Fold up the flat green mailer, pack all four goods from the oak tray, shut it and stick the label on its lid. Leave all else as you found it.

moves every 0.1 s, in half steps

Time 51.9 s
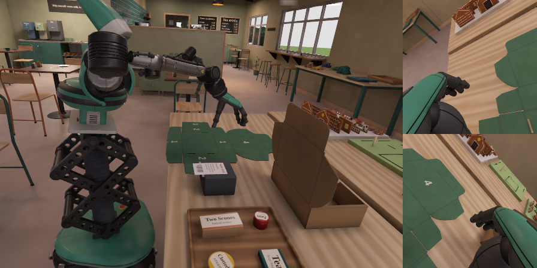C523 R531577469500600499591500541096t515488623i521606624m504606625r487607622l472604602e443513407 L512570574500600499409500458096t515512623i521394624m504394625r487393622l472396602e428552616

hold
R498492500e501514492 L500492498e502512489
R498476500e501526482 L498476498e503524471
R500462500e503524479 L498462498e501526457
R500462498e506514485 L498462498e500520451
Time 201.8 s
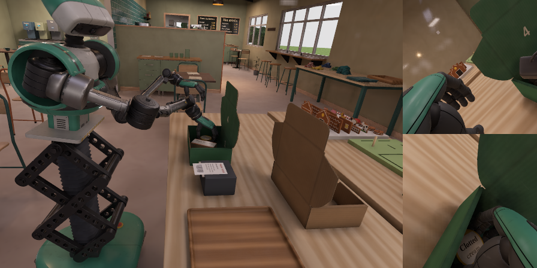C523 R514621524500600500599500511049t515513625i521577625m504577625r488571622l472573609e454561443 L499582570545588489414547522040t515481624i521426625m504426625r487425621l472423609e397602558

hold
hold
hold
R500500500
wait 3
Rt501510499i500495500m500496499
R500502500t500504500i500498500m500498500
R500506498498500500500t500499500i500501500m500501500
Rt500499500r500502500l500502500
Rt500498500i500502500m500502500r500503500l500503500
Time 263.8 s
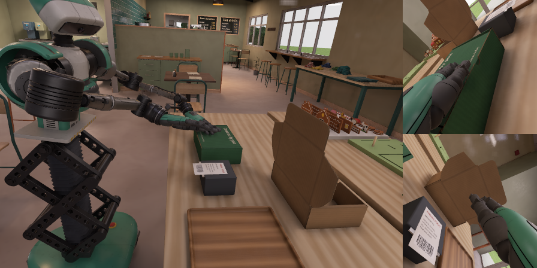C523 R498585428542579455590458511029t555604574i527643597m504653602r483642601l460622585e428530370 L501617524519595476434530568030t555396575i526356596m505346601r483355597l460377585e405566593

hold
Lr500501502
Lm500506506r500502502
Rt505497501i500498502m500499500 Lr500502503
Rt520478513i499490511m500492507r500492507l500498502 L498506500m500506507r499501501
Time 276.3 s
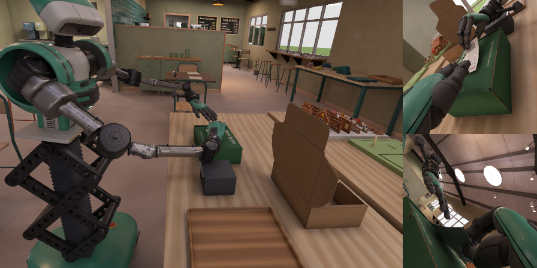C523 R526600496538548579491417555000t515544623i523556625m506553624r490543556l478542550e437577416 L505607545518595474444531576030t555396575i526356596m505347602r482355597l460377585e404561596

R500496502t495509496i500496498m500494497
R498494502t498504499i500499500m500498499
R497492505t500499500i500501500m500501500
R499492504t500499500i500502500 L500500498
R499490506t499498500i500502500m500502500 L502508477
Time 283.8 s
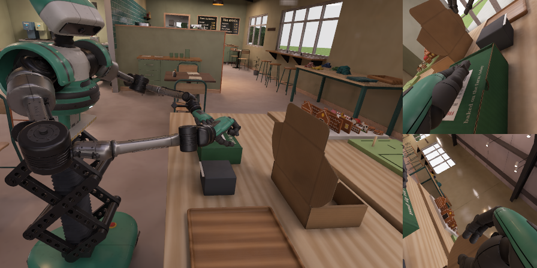C523 R532580437568564536527433569024t515527624i524567626m507566625r490540566l478540559e418560369 L510611512519595474443532576027t555396575i527359600m504350606r482357599l460378586e416567585

L476434575i500497496m500496495e467458548
L470448600m500496496
L466460613m500497496
L464462613
L464462611
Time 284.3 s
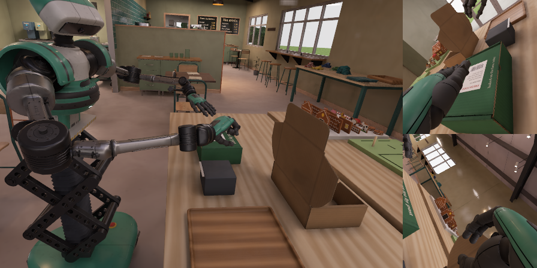C523 R532579437568564536527433569024t515527624i524567626m507566625r490540566l478540559e418560369 L501596540519595475443531576029t555396575i527359600m504346602r482355598l460378586e403557598

L464462611
L464462613
L467464607
L479478568
L492492526
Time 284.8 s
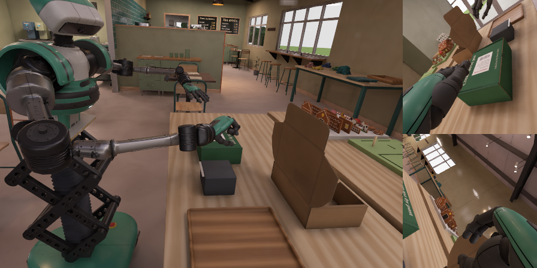C523 R532579437568564536527433569024t515527624i524567626m507566625r490540566l478540559e418560369 L494588563519595475444531576029t555396575i527359600m504346601r482355598l460378586e391549605

hold
hold
hold
hold
R498498500
R496498501
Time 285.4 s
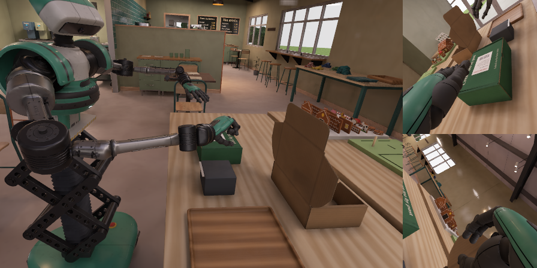C523 R532579437568564536527433569024t515527624i524567626m507566625r490540566l478540559e418560369 L494588563519595475444531576029t555396575i527359600m504346601r482355598l460378586e391549605

hold
hold
hold
hold
hold
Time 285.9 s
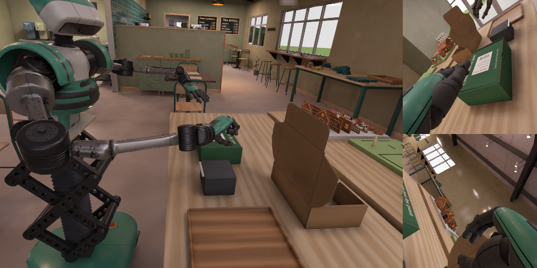C523 R532579437568564536527433569024t515527624i524567626m507566625r490540566l478540559e418560369 L494588563519595475444531576029t555396575i527359600m504346601r482355598l460378586e391549605

hold
R500498500
hold
hold
hold
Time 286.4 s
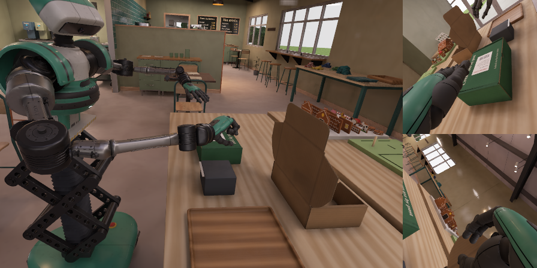C523 R532579437568564536527433569024t515527624i524567626m507566625r490540566l478540559e418560369 L494588563519595475444531576029t555396575i527359600m504346601r482355598l460378586e391549605

done
